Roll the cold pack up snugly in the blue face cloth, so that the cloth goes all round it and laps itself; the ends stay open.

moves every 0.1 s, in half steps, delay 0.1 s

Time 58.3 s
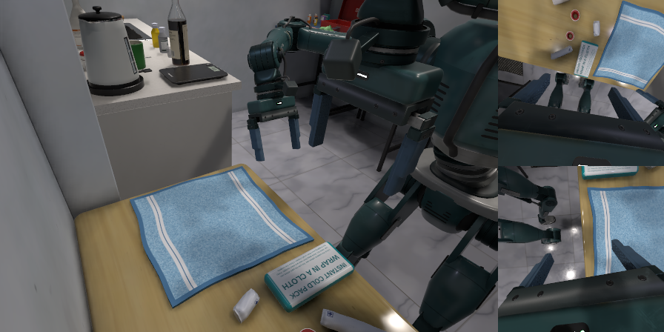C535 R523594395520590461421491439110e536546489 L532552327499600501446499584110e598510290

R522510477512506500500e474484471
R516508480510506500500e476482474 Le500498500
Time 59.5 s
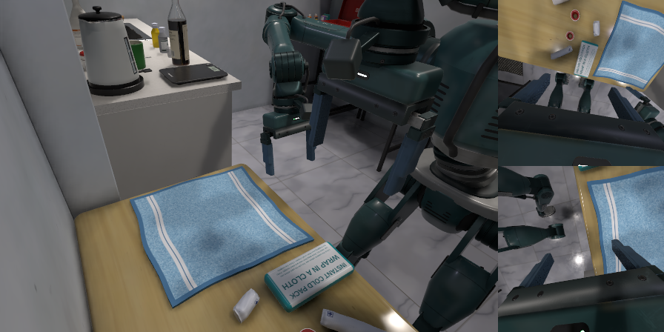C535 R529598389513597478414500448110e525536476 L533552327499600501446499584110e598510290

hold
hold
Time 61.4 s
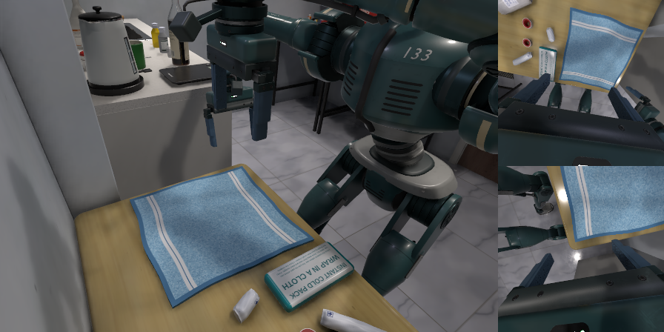C535 R494598420513597477413500451110e493535506 L495552357499600501449499586110e559510318

B506486498
B503491499
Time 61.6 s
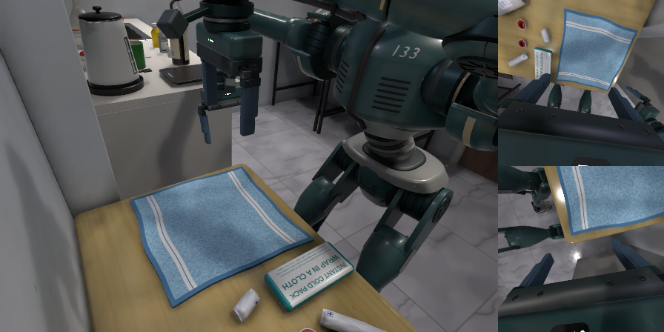C535 R491598422513597477412500452110e490535509 L492552360499600501450499586110e556510321

hold
hold
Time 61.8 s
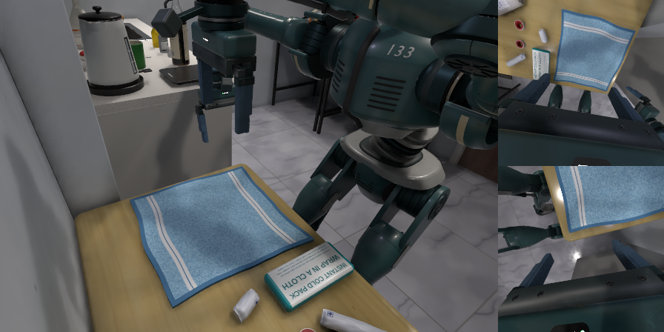C535 R490598423512597477412500452110e489535510 L491552361499600501450499586110e555510321

hold
hold
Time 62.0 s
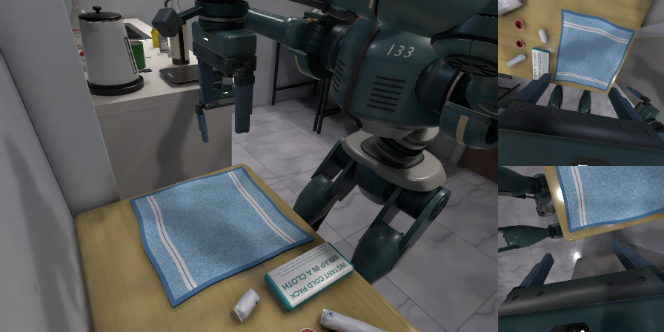C535 R490598423512597477412500452110e490535509 L491552360499600501450499586110e555510321

hold
L518514488500500500484
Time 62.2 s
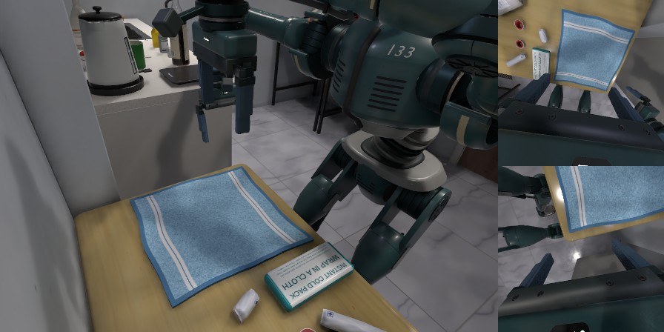C535 R490598423512597477412500452110e490535509 L491552360499600501450499586110e555510321

L538532474
L552544463
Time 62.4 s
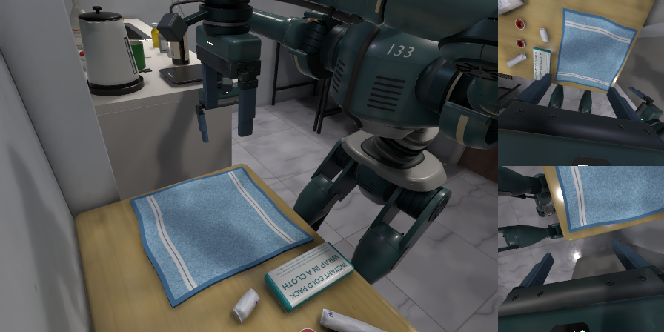C535 R490598423512597477412500452110e490535510 L495555358499600501450499586096e558511317

L559550461
L565554458
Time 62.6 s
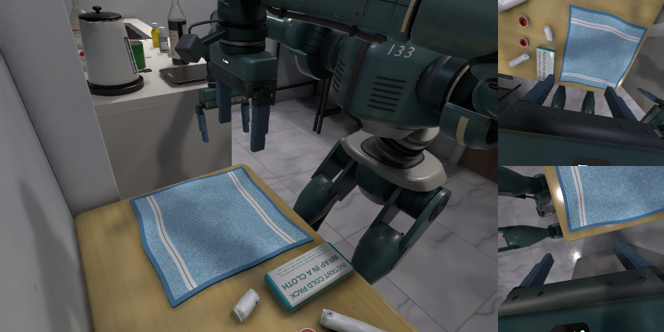C535 R490598423512597477412500452110e490535510 L501561353499600501450499586094e563513310

L566556456
L566554456e561522451
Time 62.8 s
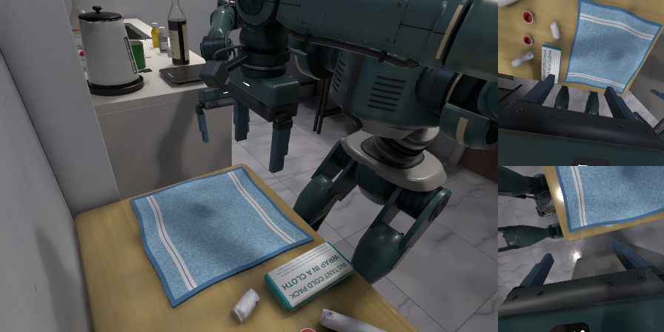C535 R490598423512597477412500452110e490535510 L508567349499600500450499586094e570516304

L566554456500500498500
L563556458
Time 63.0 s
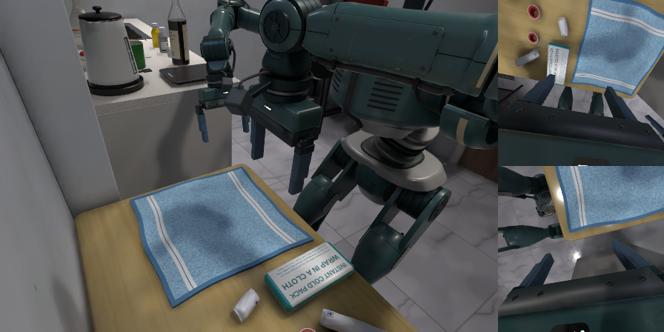C535 R490598423512597477412500452110e490535510 L515573344499600500450499586094e577519299

L561562461
L556566464
